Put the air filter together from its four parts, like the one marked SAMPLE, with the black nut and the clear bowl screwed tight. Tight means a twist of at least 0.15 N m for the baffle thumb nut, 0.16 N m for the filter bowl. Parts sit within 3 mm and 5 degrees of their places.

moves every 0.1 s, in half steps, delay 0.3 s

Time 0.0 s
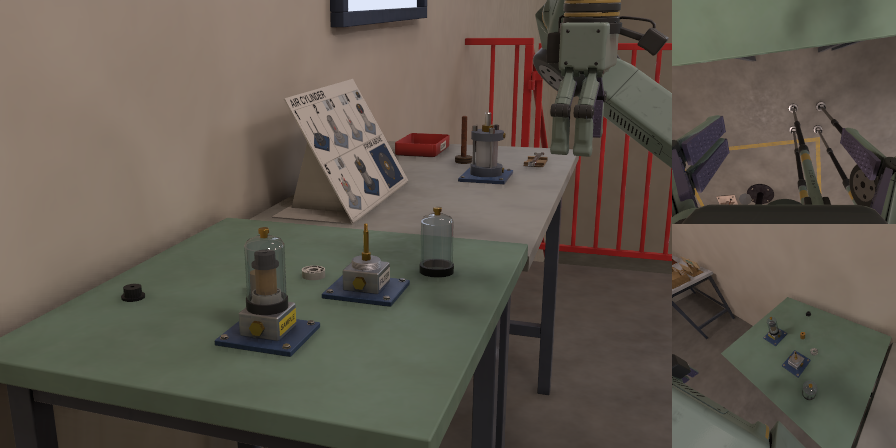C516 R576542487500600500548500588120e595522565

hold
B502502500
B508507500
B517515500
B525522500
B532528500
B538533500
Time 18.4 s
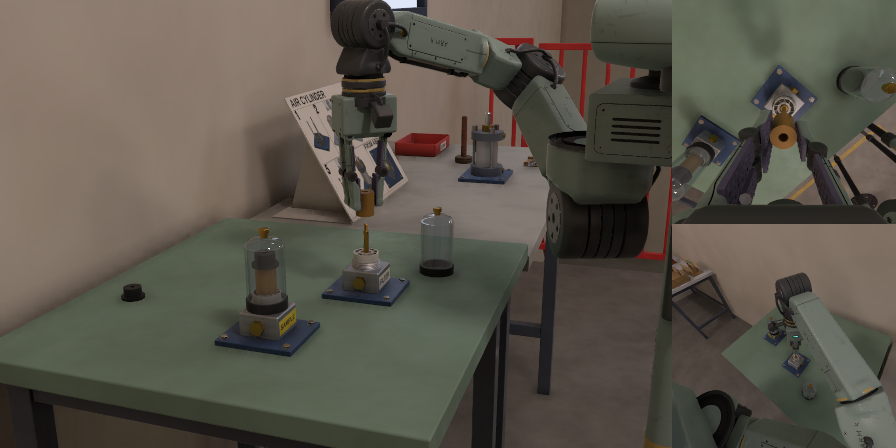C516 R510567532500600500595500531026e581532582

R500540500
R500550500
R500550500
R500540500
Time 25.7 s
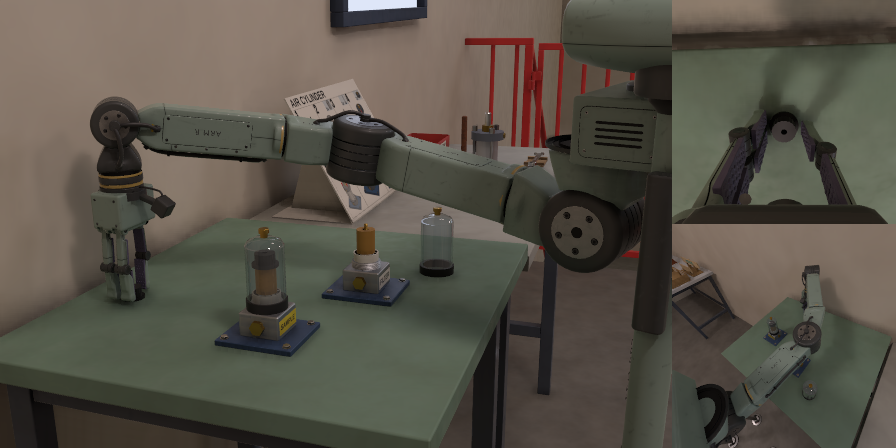C516 R421599531500600500540500592039e509553543

hold
hold
hold
hold
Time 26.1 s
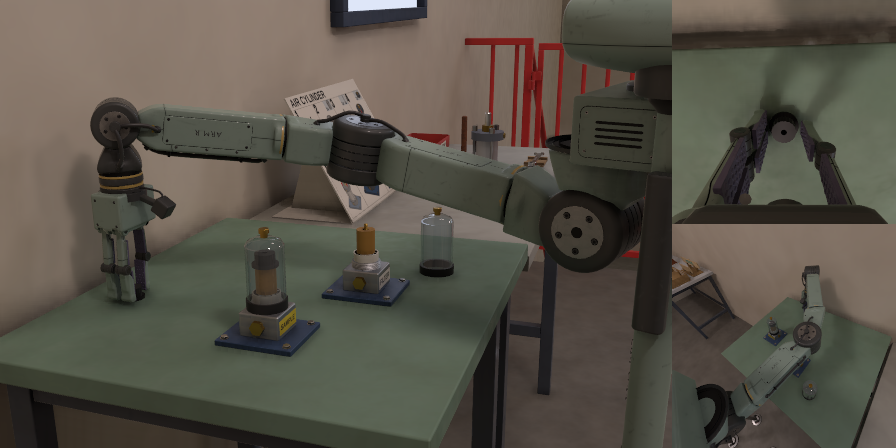C516 R421600531500600500540500592038e509553543

hold
R500500500500500500492
hold
hold
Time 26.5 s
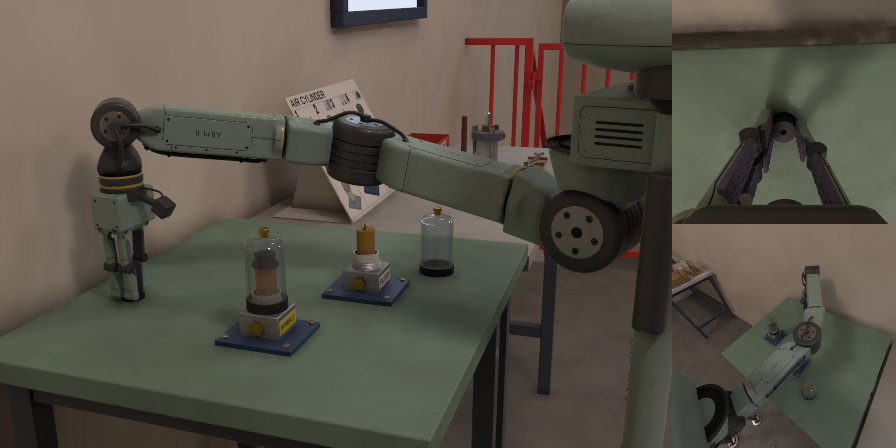C516 R421600531500600500540500592025e509553543

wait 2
R503482501500496500500
R511462500500490500500
R532446499500486500500
R555444500500482500500
R577448501499480498500
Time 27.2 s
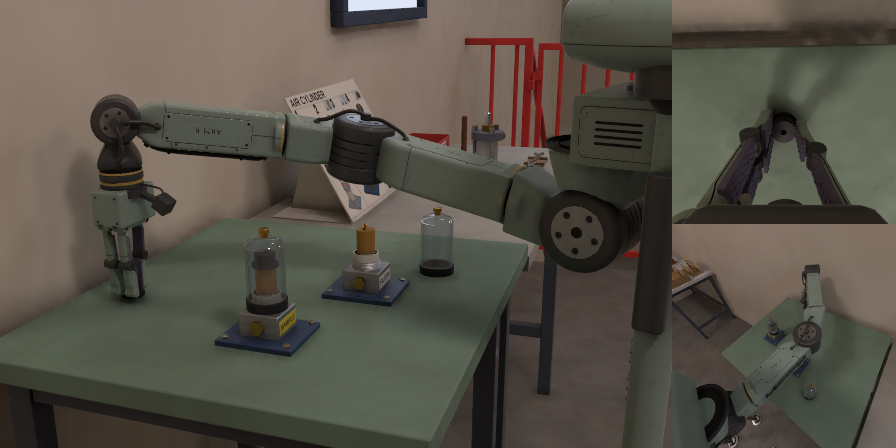C516 R421597531500600500538500593025e509552543

R592456501499482498500
R601462502499482498500
R605466500498480496500
R602468499498480496500
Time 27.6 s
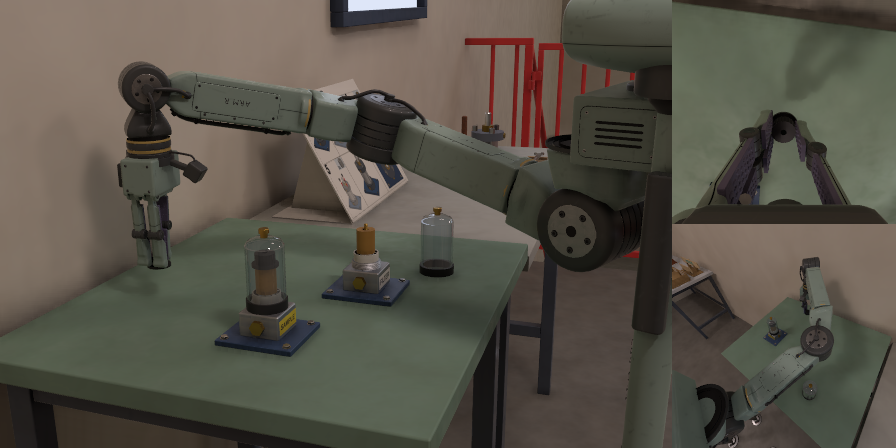C516 R432587531499600501527499596025e518546552

R603468501499480498500
R603468501498482496500
R605468500498482496500
R603468501498480496500
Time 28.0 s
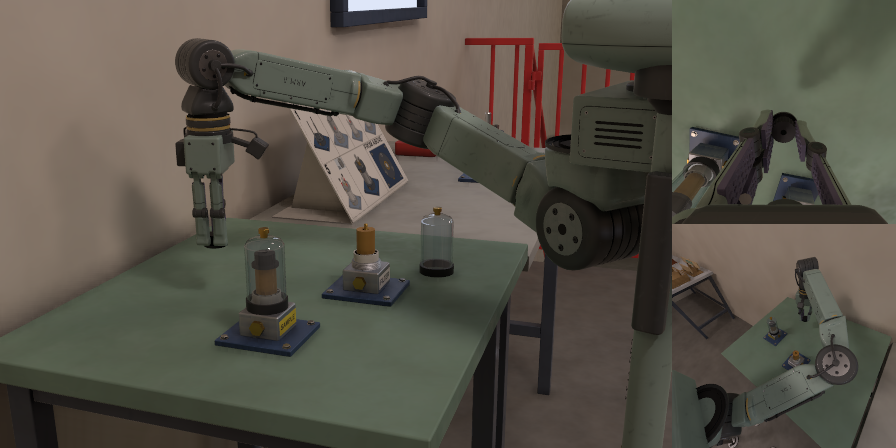C516 R457578531499600501511499599025e534542565

R606468502499480498500e582488528
R603468501497482499500e593468518
R602470499498482496500e591472513
R600474500498480496500e580494513
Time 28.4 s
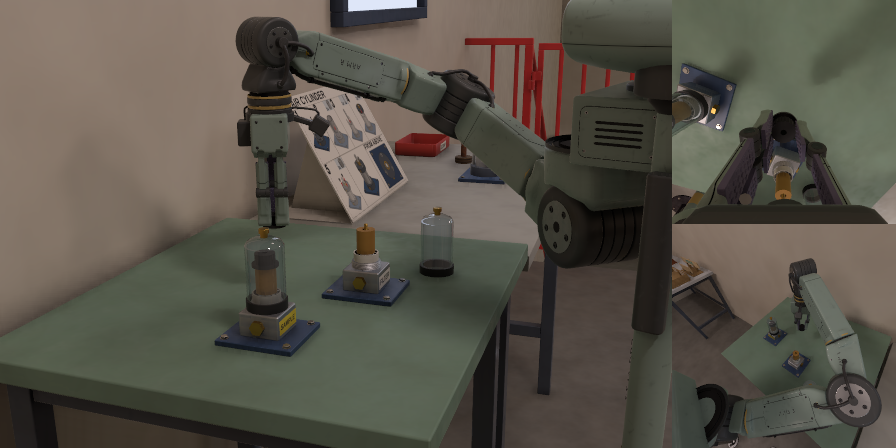C516 R479571532499600501496499600025e551541573

R594484501499480498500e572512515
R574504500499484498500e556520513
R550520500499490498500
R524522500
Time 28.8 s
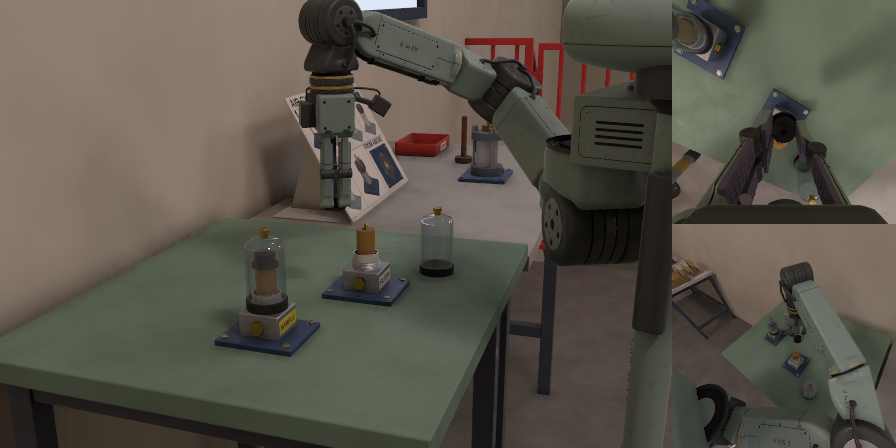C516 R501566532499600501482499598025e570537577

R509514500499498498500
R502506499
hold
hold
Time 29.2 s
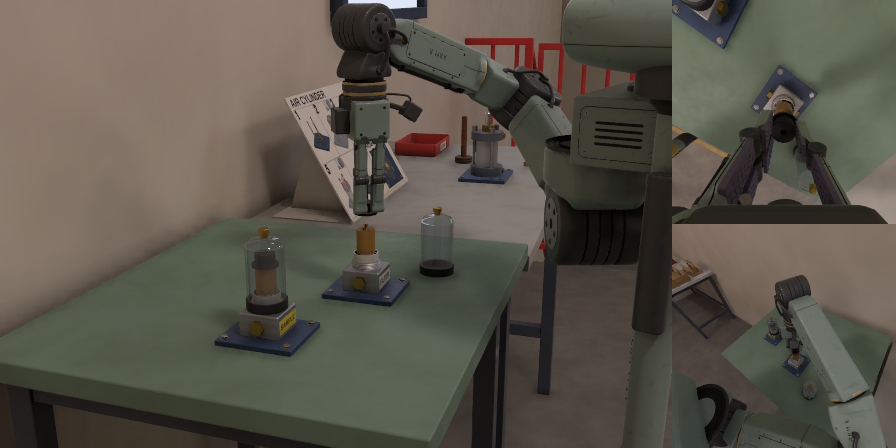C516 R510569532500600501476499597025e580541580

hold
R498504501e506492498
R496510502e512488497
R498518501e514490498
R500524500e514494498
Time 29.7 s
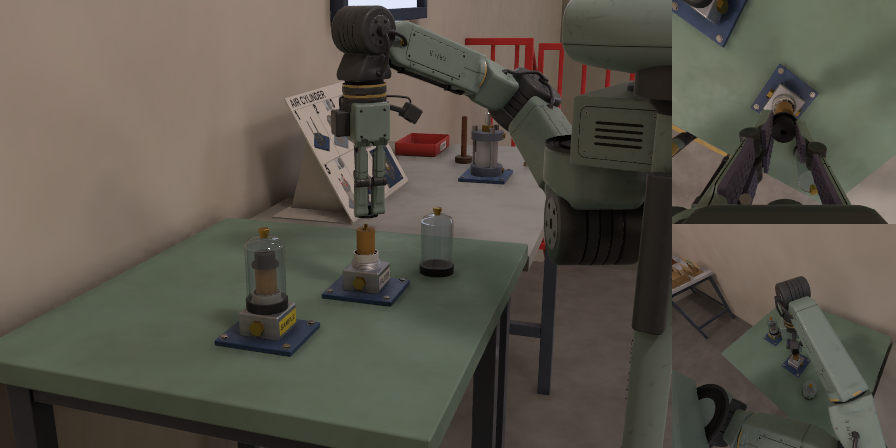C516 R510569532500600501475500597025e580541580

R500518500e511498500
R500510500500508500500e508496499
R498504501500550500500e520474491
R498504501500594500500e524462485
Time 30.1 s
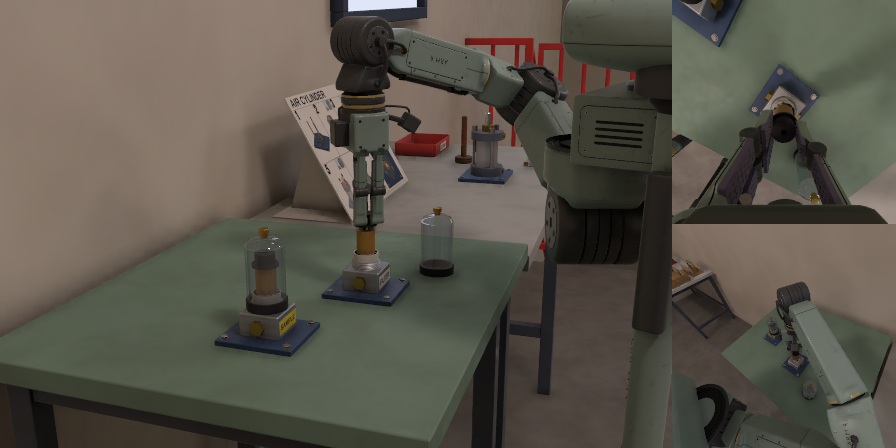C516 R510573532500600501475499597025e582539579

R498504501500616500500
R498504501500622500500e525456478
R498504501501622502500e513480490
R498504501501618502500e501504502
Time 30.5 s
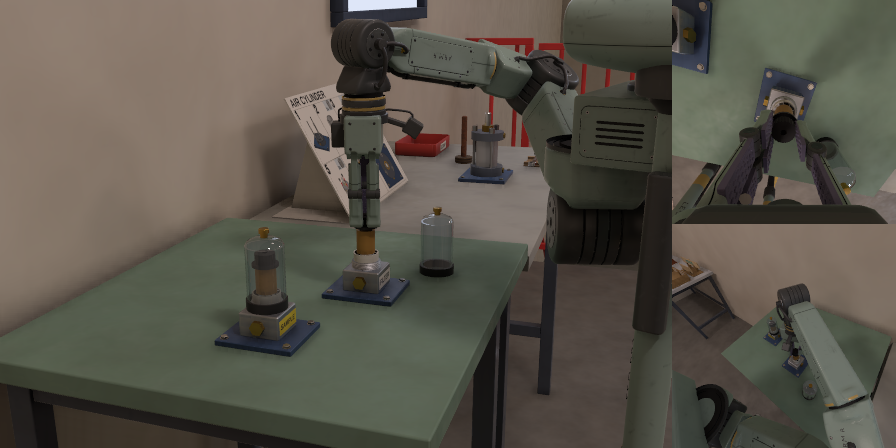C516 R510574532500600500521500598025e585534577

R498504501500620500500e497508503
R498504501500622500500e501496497
R498504501502620499500e503492497
R498504501502620499500e499496498
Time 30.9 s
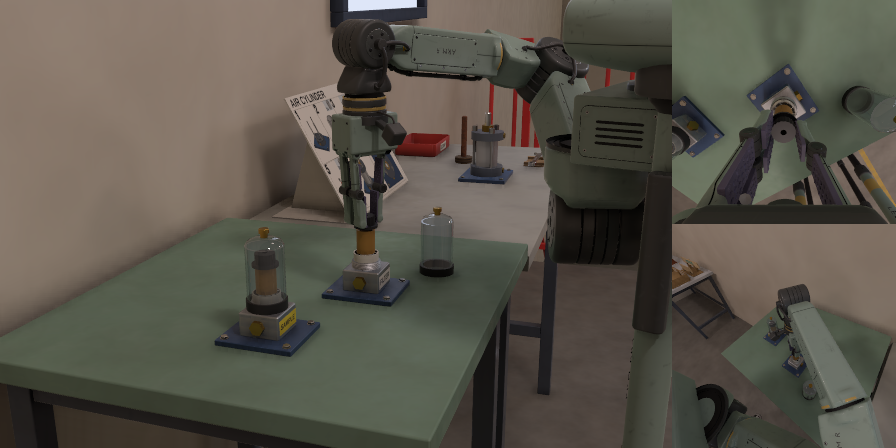C516 R511574532500600500590500544025e588529575

R498504501500618500500e498502501
R498504501500622500500e497506503
R498504501500620500500e495508504
R498504501500618500500e495508504
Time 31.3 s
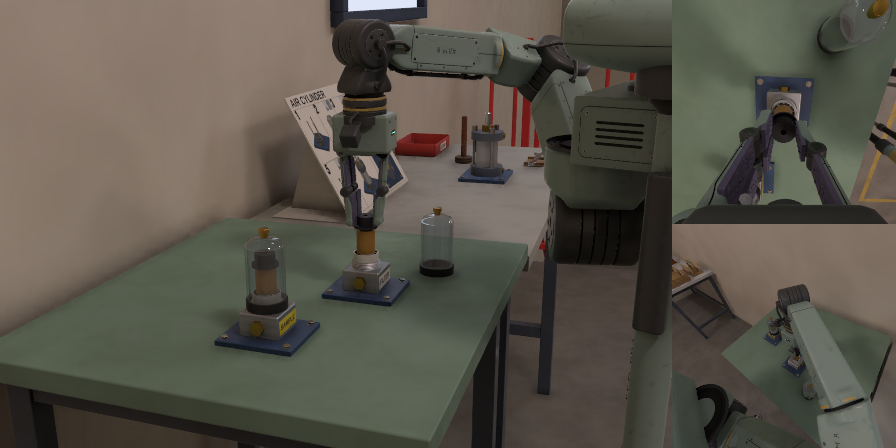C516 R511574532500600500590500456025e589528574

R498504501502618499500e501494497
R498504501500620500500e502492495
R498504501500620500500e499500498
R498504501500620500500e494504501
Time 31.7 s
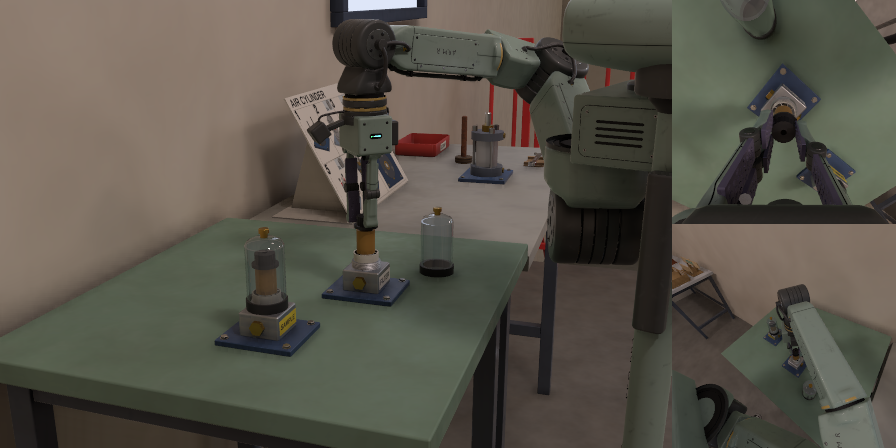C516 R511574532500600500522500403025e588529575

R498504501500618500500e494506502
R498504501502620499500e495506504
R498504501500620500500e494506502
R498502501500620500500e498502501
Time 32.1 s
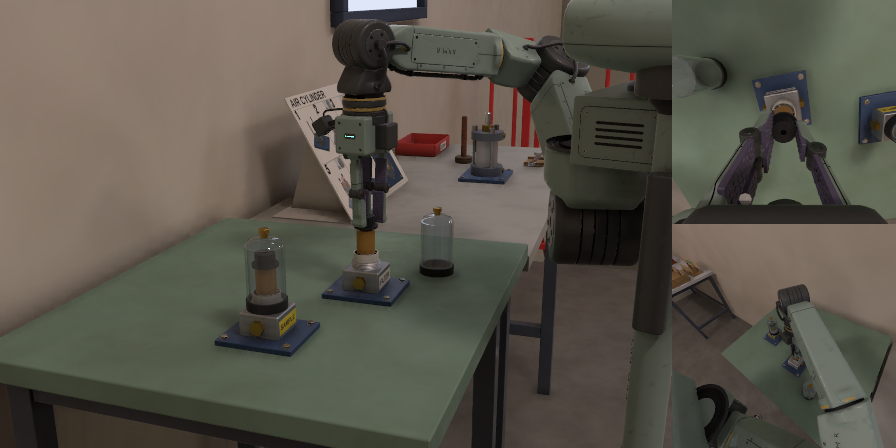C516 R510574532500600500438500422025e589529574

R498502501500620500500e501496497
R498502501500612500500e506486493
R498502501500570500500
R498502501500526500500e499498498
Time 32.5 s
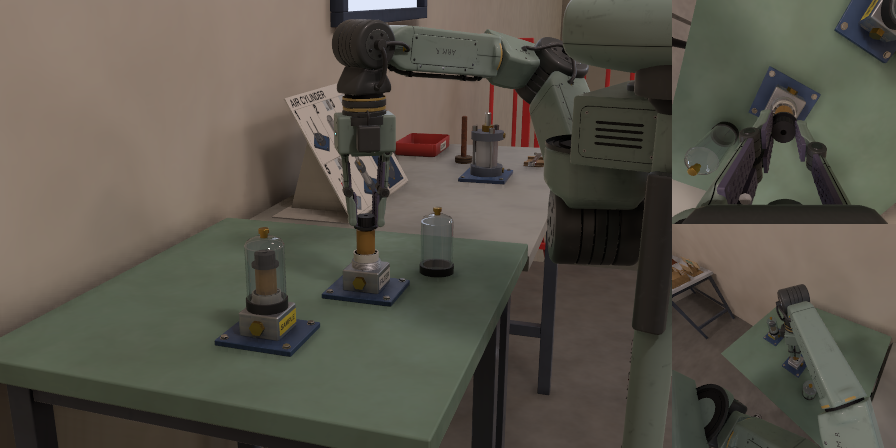C516 R510574532500600500400500500025e588529575

hold
hold
R498502501500490500514
R498500501500472500511
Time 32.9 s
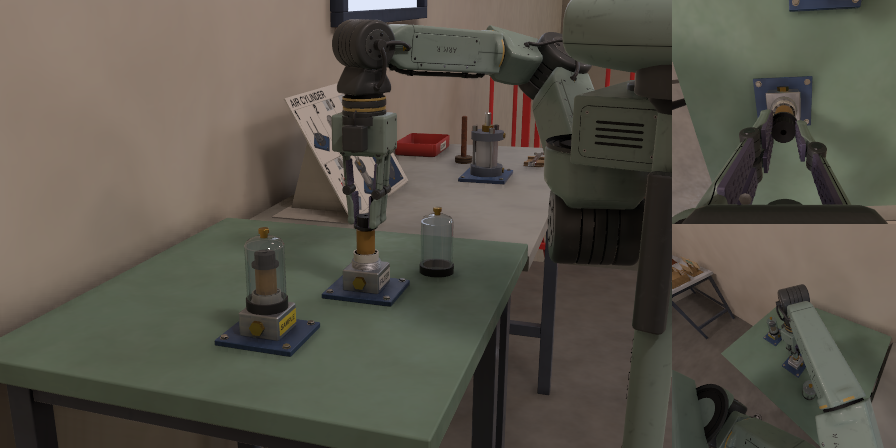C516 R510574532500600500409500541025e589527574

R498500501500438500500
R500500500500406500500
R500500500500392500500e469548520
R500500500500388500500e477532512
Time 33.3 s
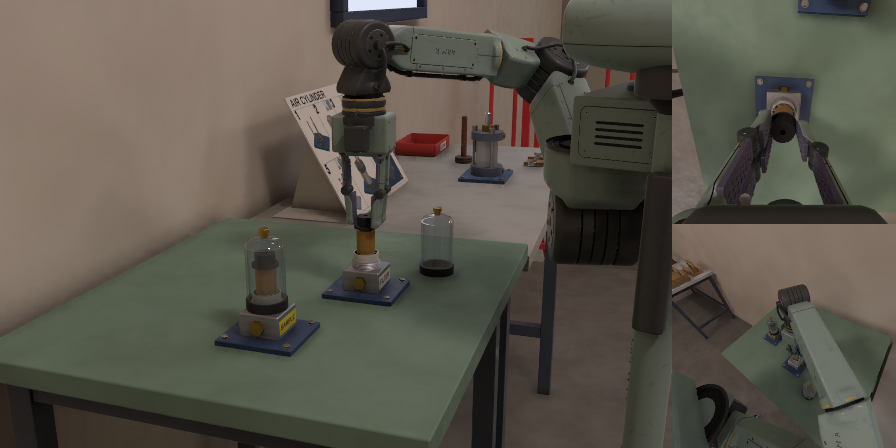C516 R510574532500600500403500526032e589529575

R500500500500388500500e491510504
R501500497500386500500e497500499
R502500499500386500500e501496497
R500500500500388500500e498502501
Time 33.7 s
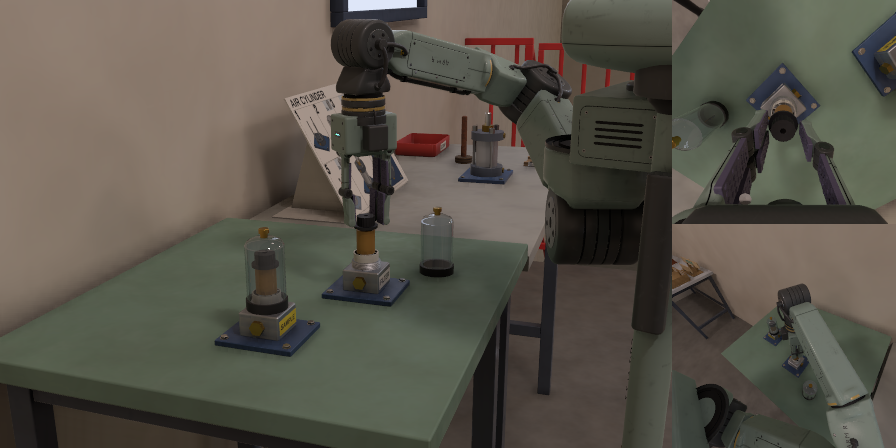C516 R510574532500600500414500449036e583538579

R500500500500388500500e500500500
R500502500500388500500e506492498
R500500500500386500500e504494498
R500500500500390500500e497508503
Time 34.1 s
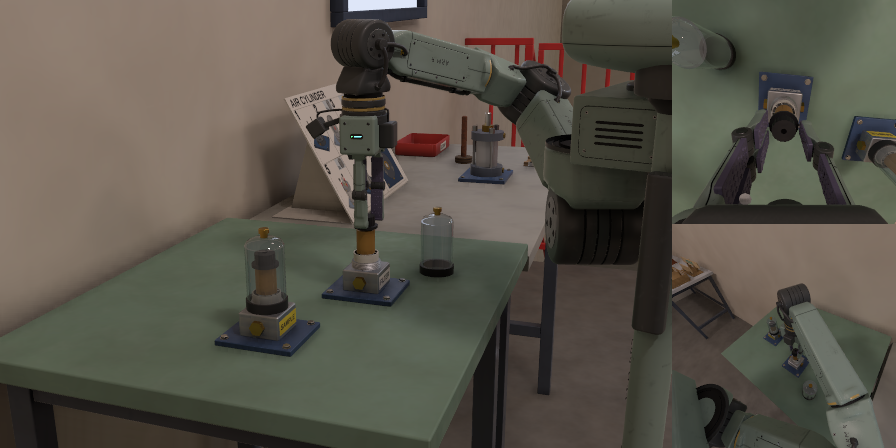C516 R510574532500600500482500402036e583539579

R500500500500388500500e499506503
R501500502500390500500e506494498
R503500501500390500500e504496498
R500500500500390500500e497508503
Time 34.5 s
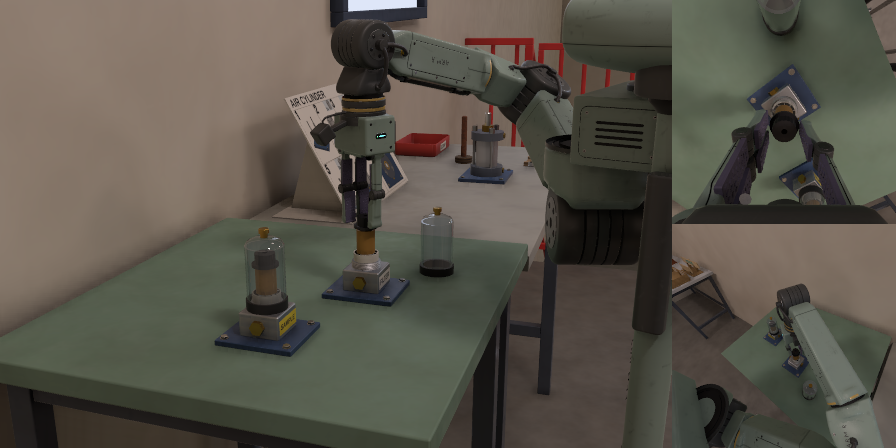C516 R510574532500600500554500416036e583539579

R498500501500388500500e496504502
R500500500499388498500e504494498
R502500499499390498500e502496499
R500500500500386500500e500500500
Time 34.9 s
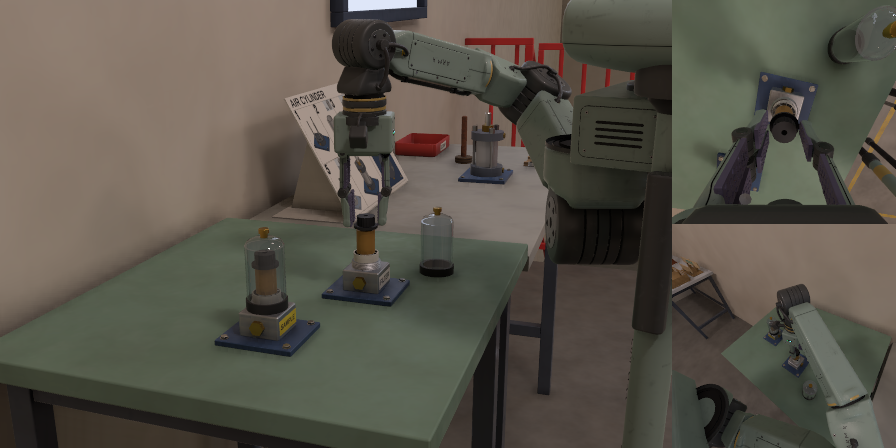C516 R510574532500600500600500495036e583539579

R498500501500386500500e501502502
R500500500500390500500e502498499
R500500500500390500500e500500500
R500500500500396500482e496506502
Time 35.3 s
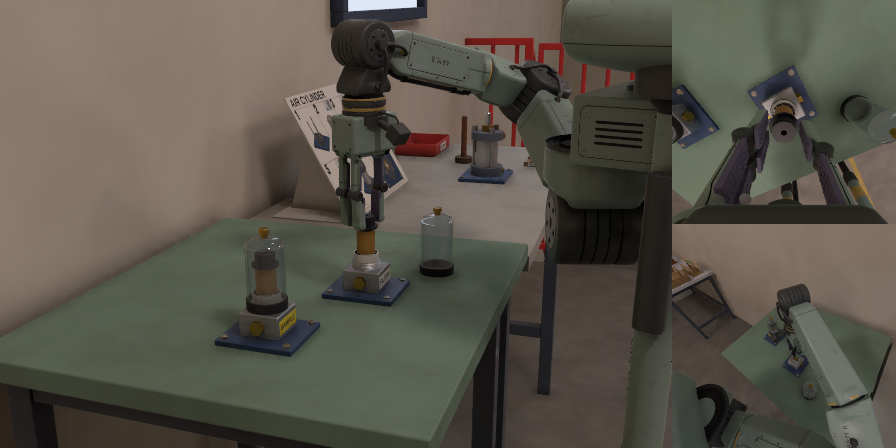C516 R510574532500600500570500572036e583538579

R498500501500422500500
R498500501500456500500
R500500500500482500500
hold
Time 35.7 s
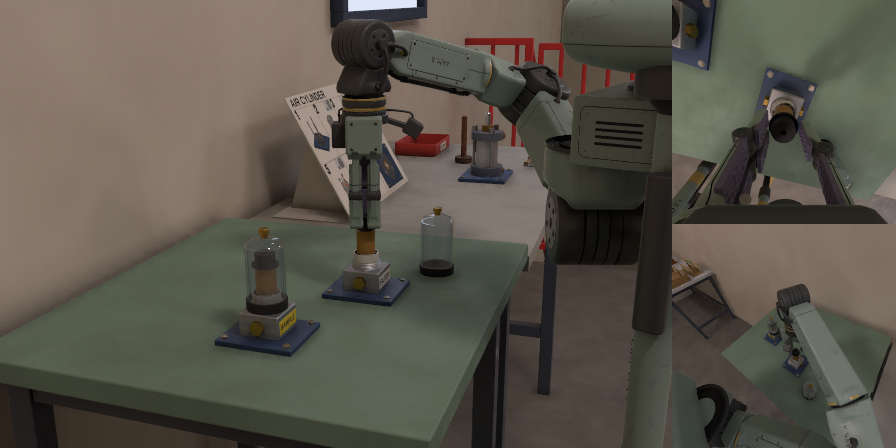C516 R510574532500600501499499600034e583539579

hold
R501500502500500500492
hold
hold
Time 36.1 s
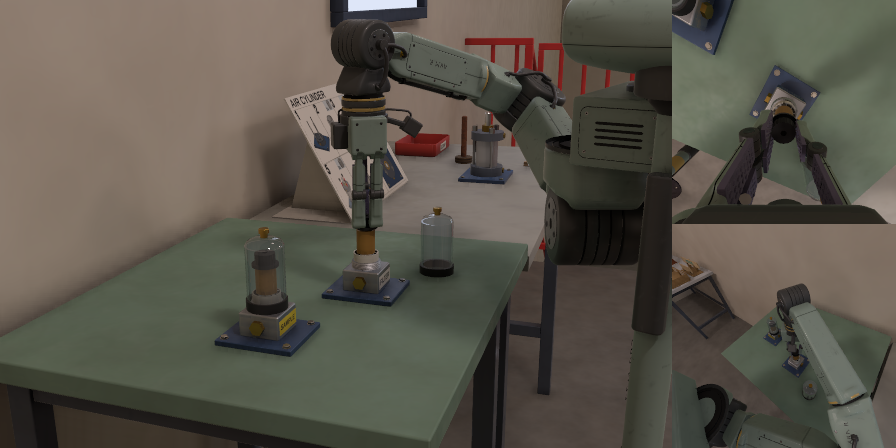C516 R510574532500600500486500599025e581542580

R501500502500550500500e521466489
R501500502500600500500
R501500502500618500500
R500500500500620500500e524454479
R500500500502620499500e507480491
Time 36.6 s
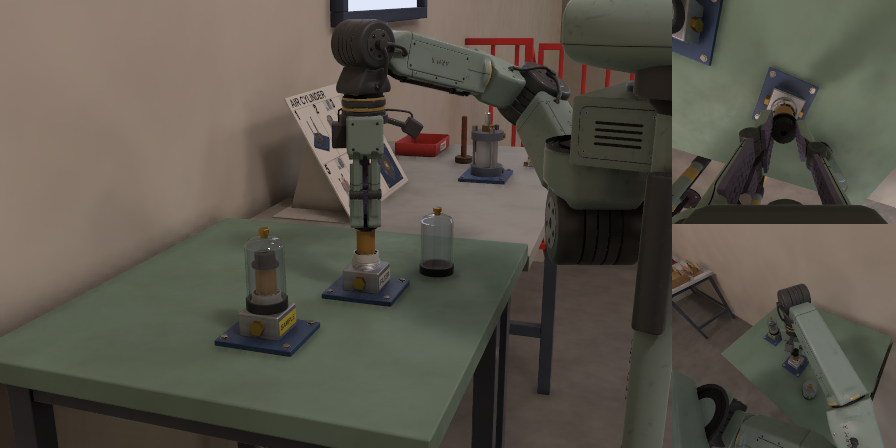C516 R510574532500600500510500600025e583539579

R500500500500620500500e504490494
R500500500500618500500e505492496
R499500498500616500500e499496498
R499500498500618500500e496502502
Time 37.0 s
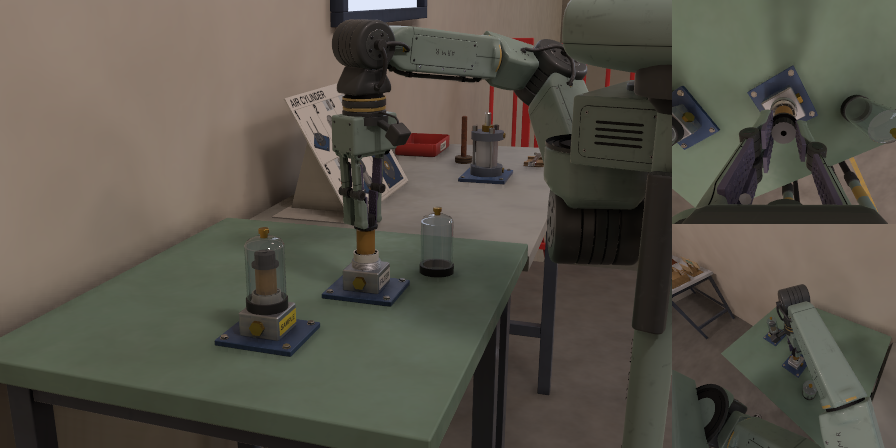C516 R510574532500600500578500563025e588530575

R499500498500614500500e494506502
R497500499500616500500e493508503
R497500499500618500500e499496498
R497500499500616500500e500492496
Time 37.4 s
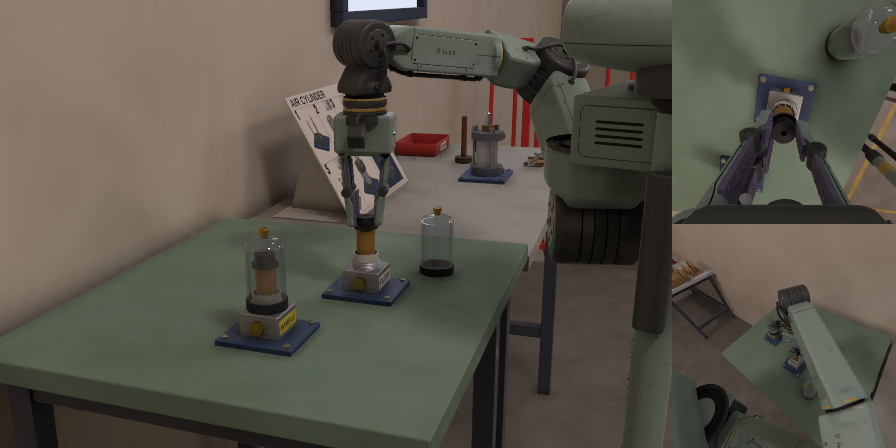C516 R511574532500600500595500469025e589529575

R497500499500618500500e497498499
R496500500500620500500e496504502
R496500500500618500500e494506502
R496500500501616502500e495508504
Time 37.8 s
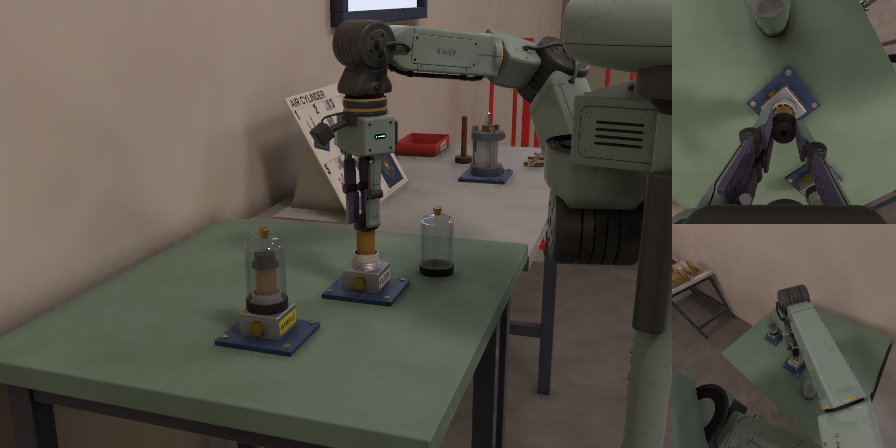C516 R511574532500600500536500407025e589529575

R496500502501614502500e499496498
R496500502501618502500e503492497
R496500502500620500500e499496498
R496500502500618500500e496504502
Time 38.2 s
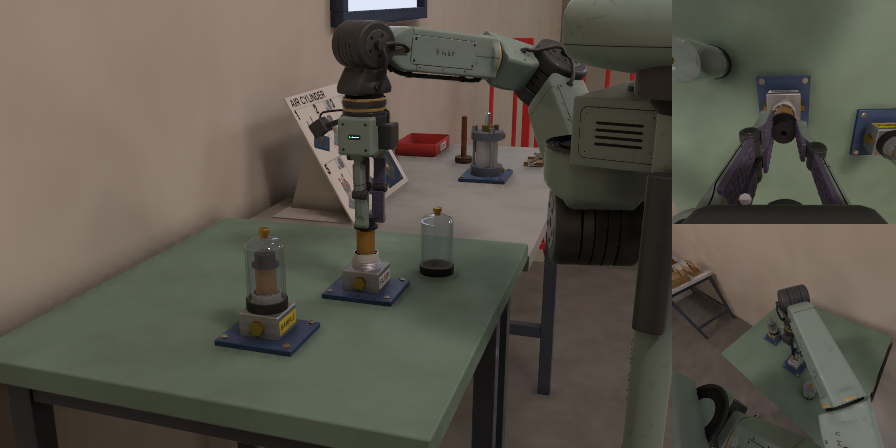C516 R511574532500600500451500413025e588530575

R497500503502618499500e494506502
R497500503502616499500e499498498
R497500503502608499500e505490496
R499500503502568499500
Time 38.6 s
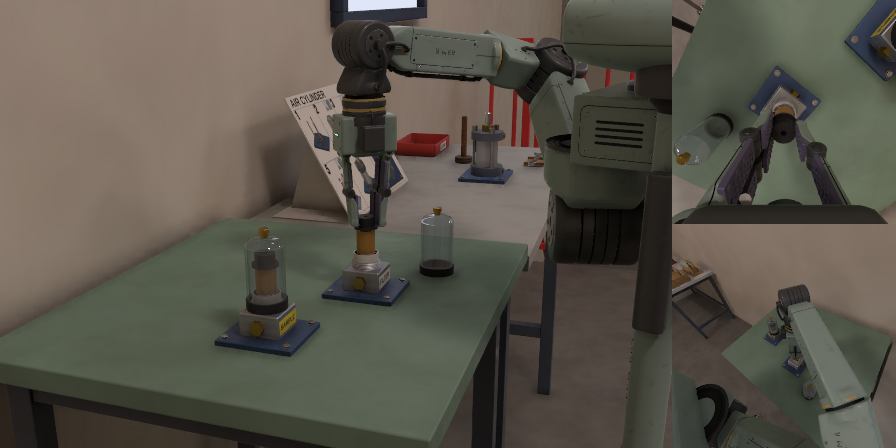C516 R510574532500600500401500484025e588529575

R499500503
R499500503502504499500
hold
hold
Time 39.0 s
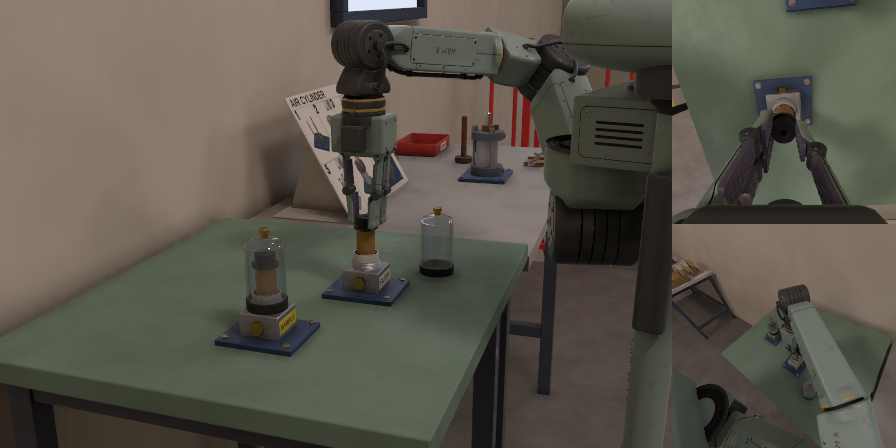C516 R510574532500600500411500545025e589528574

R500500500500500500500
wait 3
R499500503500488500515
R499500503500470500511
R501500502500436500500
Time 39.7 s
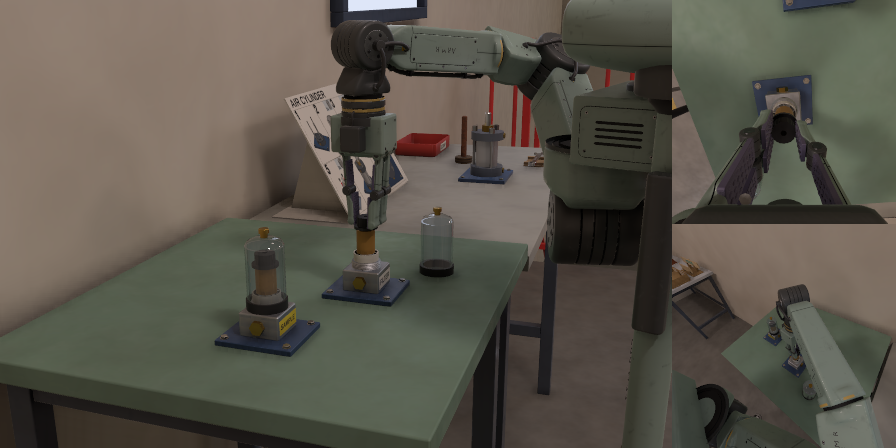C516 R510574532500600500412500547025e589527574

R500500500500404500500e471558528
R500500500500388500500e471554524
R500502500500388500500e483530512
R499500498500390500500e494506502
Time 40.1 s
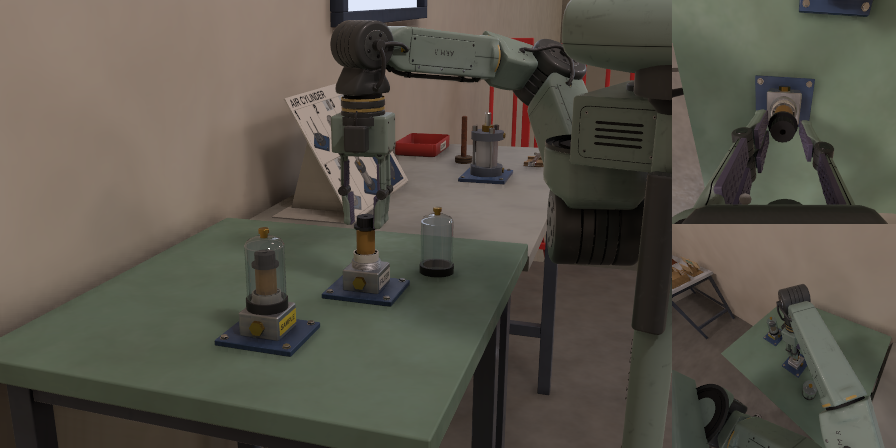C516 R510574532500600500403500523036e587531576

R499500498500388500500e503490497
R500500500500388500500e504496498
R502500499500388500500e502498499
R500500500500386500500e501504502
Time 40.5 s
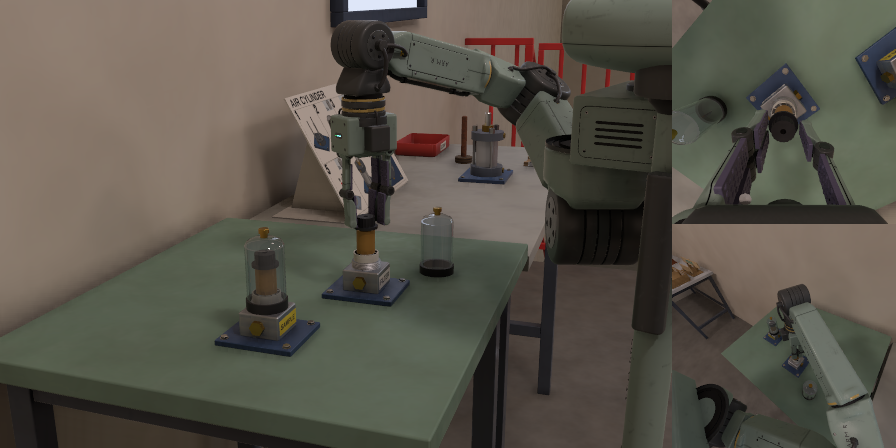C516 R510574532500600500419500442036e583539579

R500500500500386500500e503500501
R500500500500388500500e501502502
R503500501500384500500e503502501
R500500500500386500500e501504502
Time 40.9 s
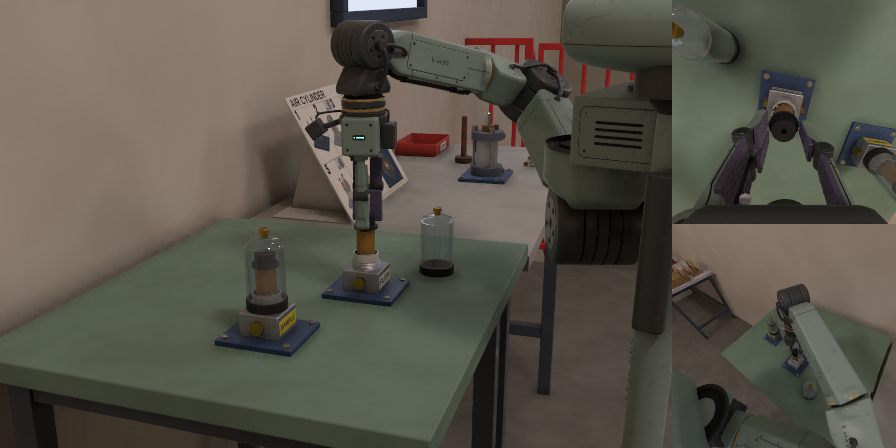C516 R510574532500600501491501400036e583538579

R500500500499386498500e500498500
R500500500499388498500e504492498
R501500502500388500500e502500499
R500500500498386501500e501504502
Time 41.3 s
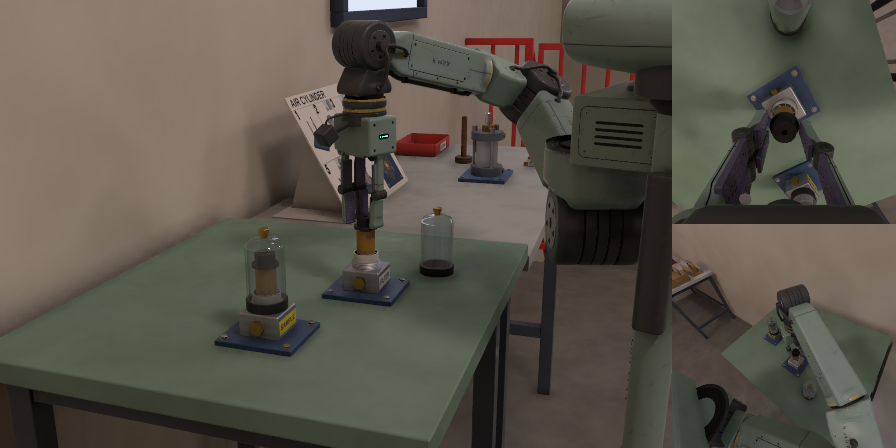C516 R510574532500600501561501421036e583539579

R500500500498388501500e500502500
R500500500500388500500e502496499
R500500500500386500500e498502501
R500500500500384500500e498502501
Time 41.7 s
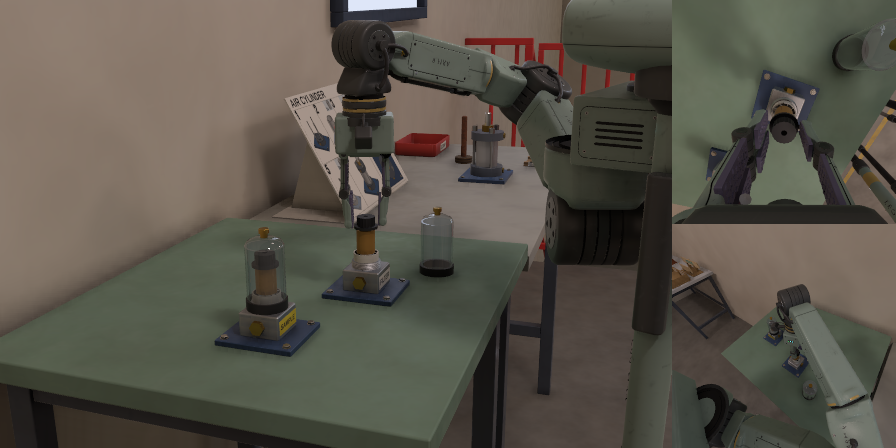C516 R510574532500600500600500505036e583539579

R498500501500388500500e500500500
R500500500500390500500e501494497
R500500500500394500482e493510503
R500500500500424500500
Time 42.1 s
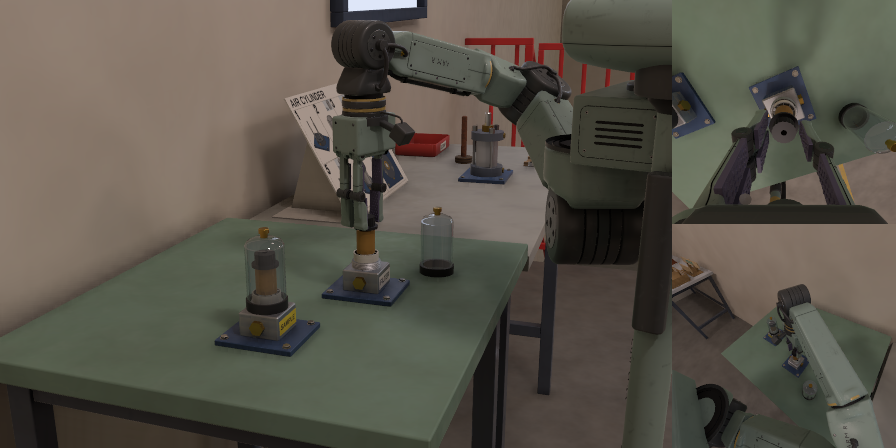C516 R510574532500600500561500579036e583539579

R498500501500460500500
R498500501500482500500
hold
hold
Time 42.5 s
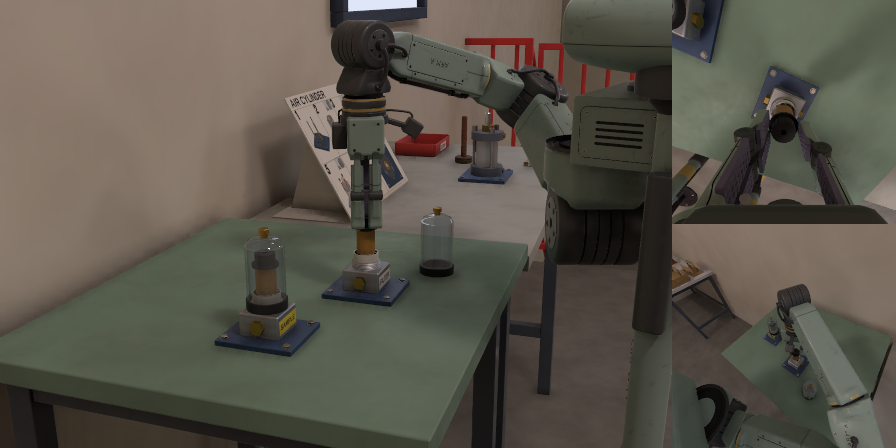C516 R510574532500600500492500600030e582541580

R501500502500552500492e521466489
R501500502500600500500
R501500502502618499500
R501500502502622499500e526448475
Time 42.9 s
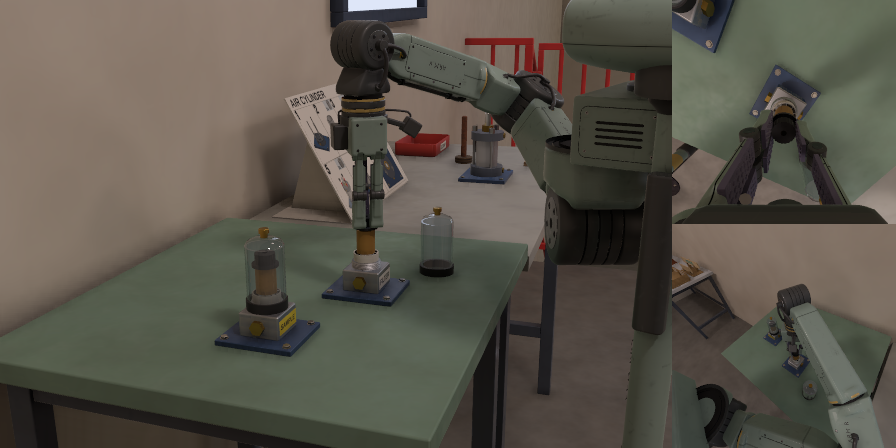C516 R510574532500600500484500599025e581543580

R500500500502620499500e514474487
R500500500502616499500e508484492
R500500500502616499500e503490497
R500500500502616499500e498500501
